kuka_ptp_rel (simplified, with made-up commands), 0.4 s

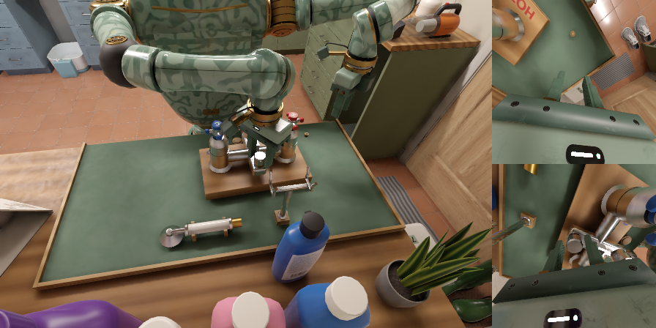R joints 105 -9 -86 61 -126 116 82, 513 95 1005, 0 1 -100, -78 -63 -1, 39. L joints 142 71 -122 122 -111 111 -132, 400 338 1033, 0 0 -100, -60 80 0, 34. Torso joints 279. Base. Camera 892 -19 1440, -63 13 -76, 17 98 3

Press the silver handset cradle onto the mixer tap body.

R: PTP_REL {A1 2.32, A2 0.05, A3 0.20, A4 -1.18, A5 1.13, A6 1.59, A7 -1.87}
L: PTP_REL {A1 -2.97, A2 -5.66, A3 2.46, A4 -3.95, A5 2.73, A6 -2.17, A7 6.48}
L: GRIP(29.0)
